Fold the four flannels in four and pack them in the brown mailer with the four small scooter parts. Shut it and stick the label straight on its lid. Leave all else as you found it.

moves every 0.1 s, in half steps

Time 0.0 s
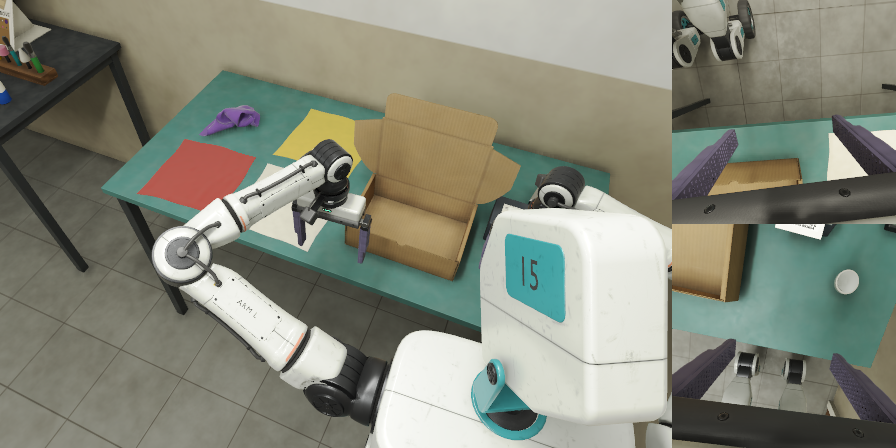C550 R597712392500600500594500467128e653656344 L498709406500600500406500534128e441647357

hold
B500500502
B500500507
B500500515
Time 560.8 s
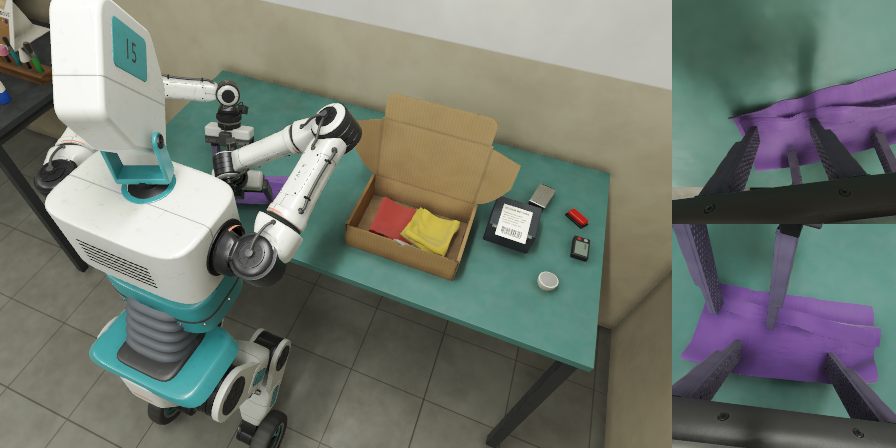C550 R437751485502589546600500495111e500654443 L422751497493593463599500483068e355674506

L503504521
L503506523
L503506523
L503504523
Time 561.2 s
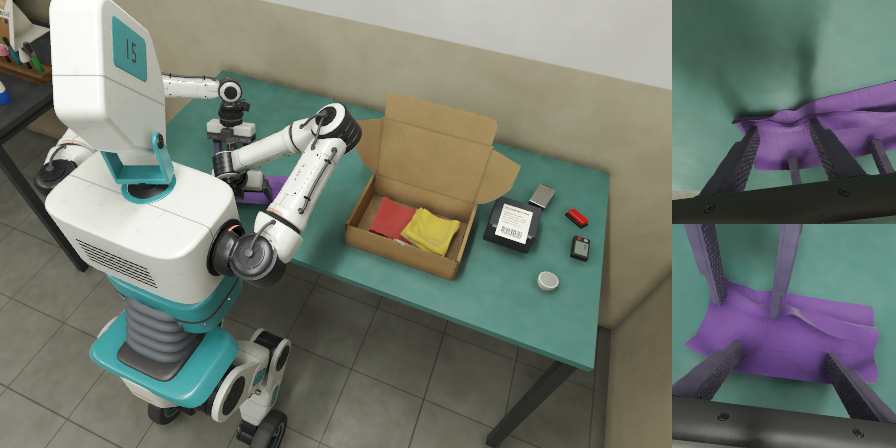C550 R437751485502589546600500495111e500654443 L423751501493592462599500483067e356675506

L503506521
L502506519e504496499
L502504519
L502504517
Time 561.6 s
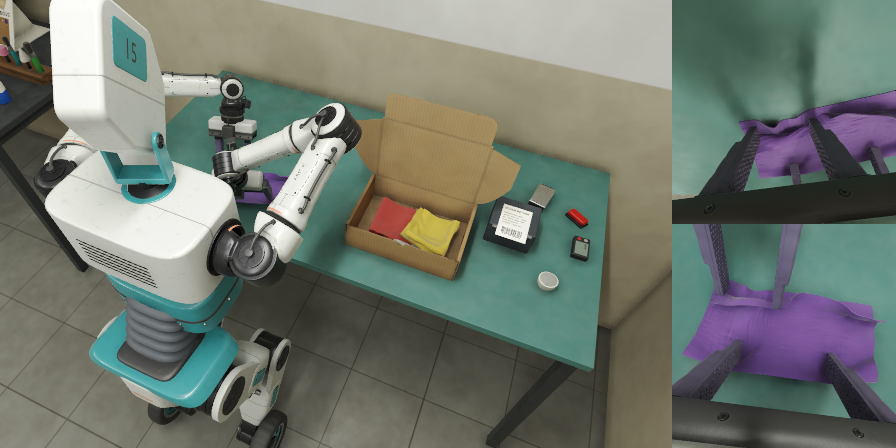C550 R437751485502589546600500495111e500654443 L423751504493593463599500483068e358675506

L503502515
L503502515
L501500513
L502498511
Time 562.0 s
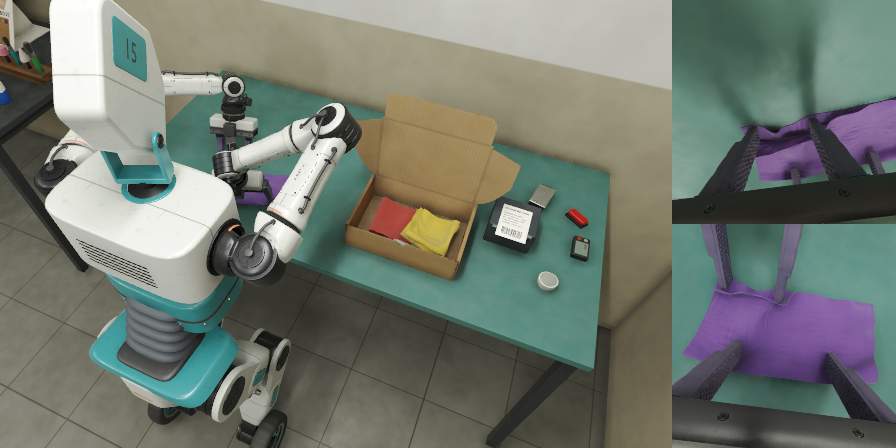C550 R437751485502589546600500495111e500654443 L424751507493593463599500483068e359675506

L502492511
L502486509
L502476507
L502472507
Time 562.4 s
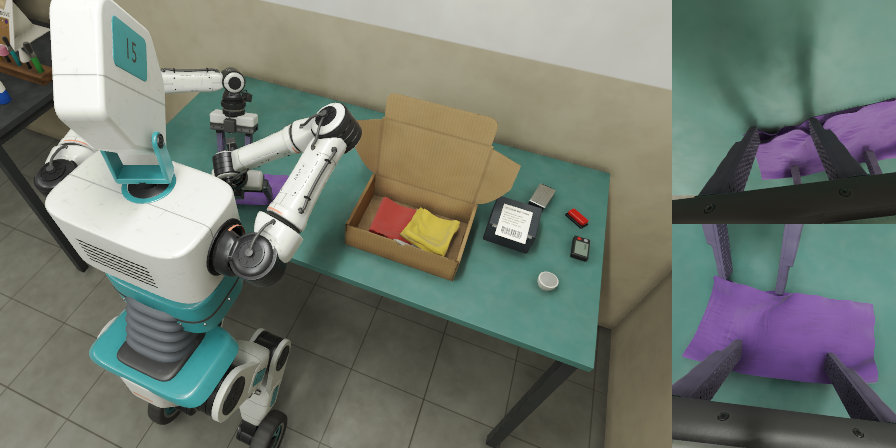C550 R437751485502589546600500495111e500654443 L424748509493593463599500483068e360674506

L501482504
hold
L500500500
hold
R501508496
R501498496 L500492500
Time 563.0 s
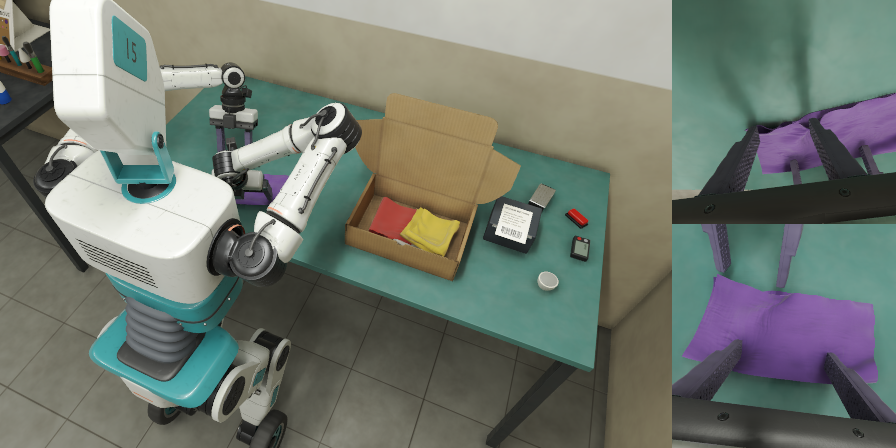C550 R437751485502589546600500495111e500654443 L424746509493593463599500483068e360673506

R501484494 L500484500
R501472496e501476488 L500482500
R499468498 L500482500
R497470497 L500484500
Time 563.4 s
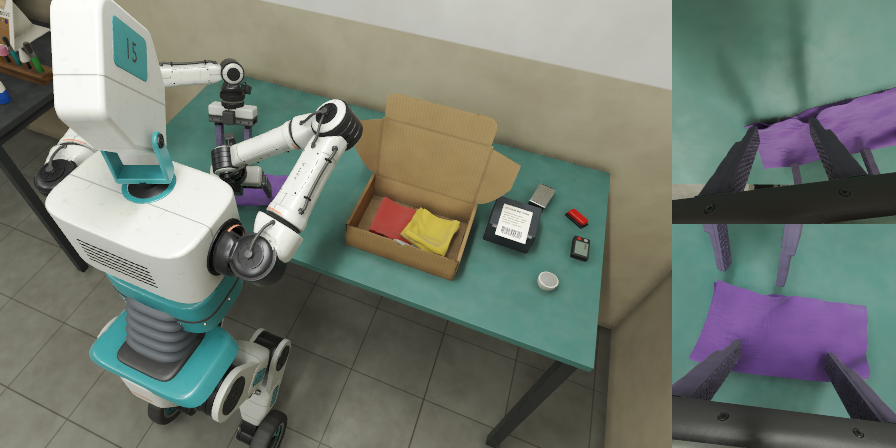C550 R437746484502589545600500495112e500650441 L424742509493593463599501483068e359672506

R501470494500500500493 L500486500e499488498
R508470492496504501500 L500490500e499490498
R516470485491508502486 L500494500500500498497e498492500
R529470480489508502500 L502498500502500499500e496494499
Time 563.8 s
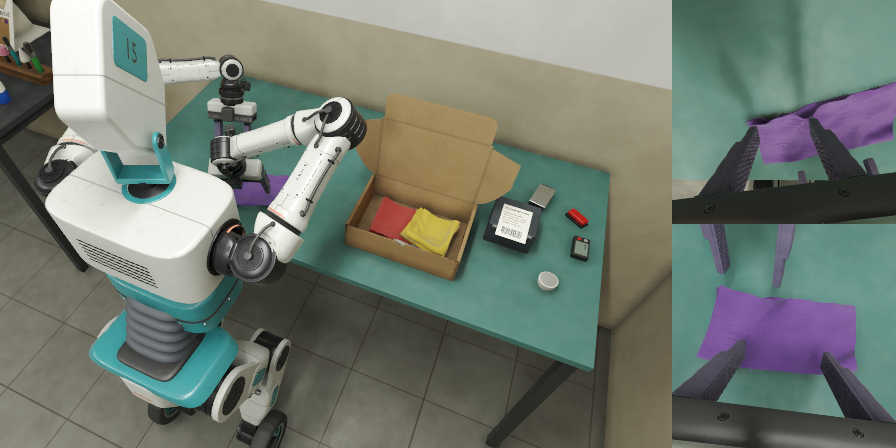C550 R439739482503590542600500492097e503646437 L424740509494593463599500483068e359670506

R543472473487508501493 L504500501506498499500
R559472469487510501500 L507502498508498500500
R566470466487510501493 L509502498511498498500
R572470464489510502500 L513500497511498498495
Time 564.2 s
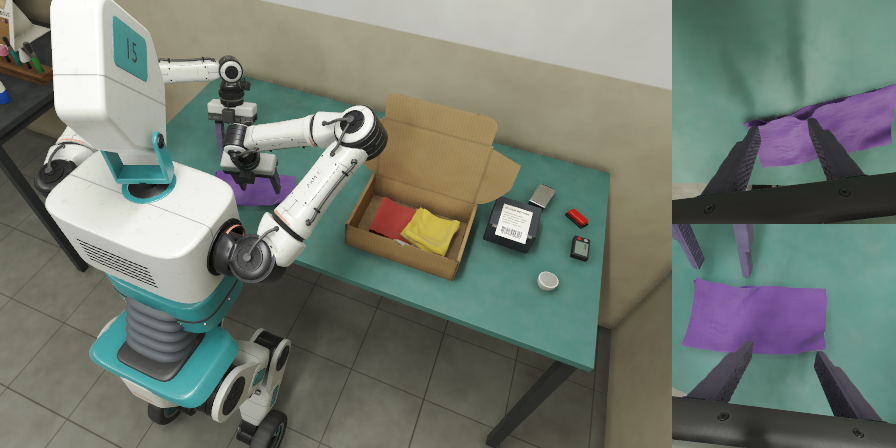C550 R450733475504594534599501486083e513644426 L425740509495595469599500485065e358668505

R577472461489510502493e557500425 L514500495509498498492
R578474459487508501500e552502422 L518502492508498500500
R575474462487508501493e544508426 L521502491508498500497
R570476463487510501500 L523500489509498498500
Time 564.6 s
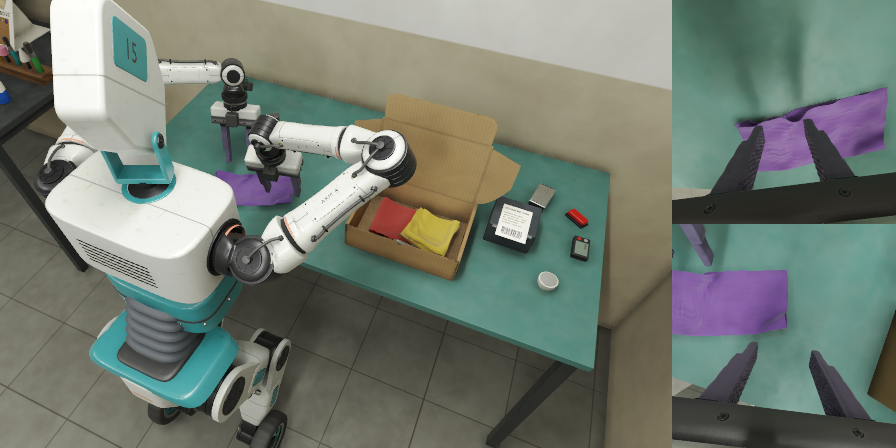C550 R467727467504597526598501479069e525646409 L429740508496597475599501486054e360666505

R566476466487510501497 L526500488509498498497
R559478469489510502500 L528500486509498498500
R556480472489512502497 L530500487511498498497
R554480472491512502500 L532500485510498500500
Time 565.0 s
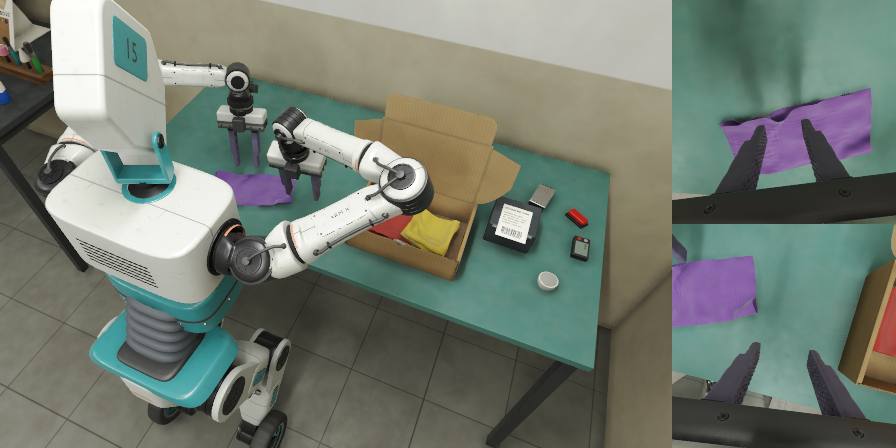C550 R480722460504598517596501472063e532650396 L435740505498598483599500488048e363665504

R552482473491512502497e513510456 L535502482508498500497
R552482473491512502500 L537502482509498498500
R550482473491512502497 L537500482509498498497e529488490
R550482473491512502500 L540500479509498498500e534486488
